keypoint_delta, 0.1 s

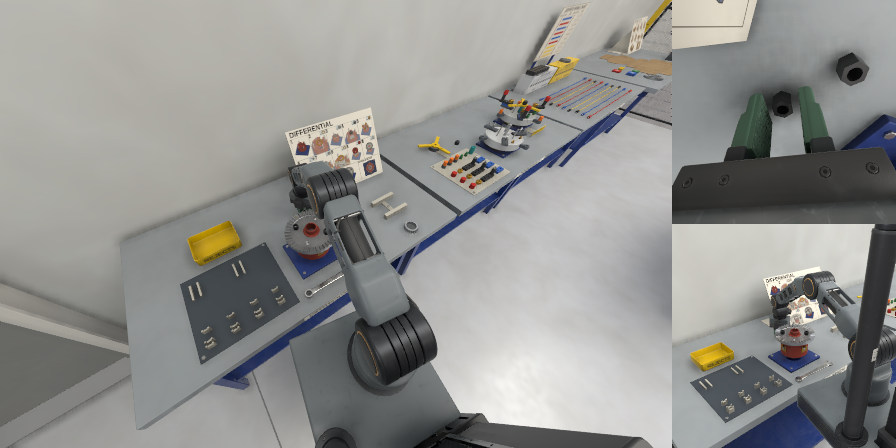R -128 691 641, 0 100 1, 92 0 -39, 28. Base. Camera 1564, 0 77 63, 100 0 0

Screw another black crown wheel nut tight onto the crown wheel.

R500502500500500500500500500 B500500500
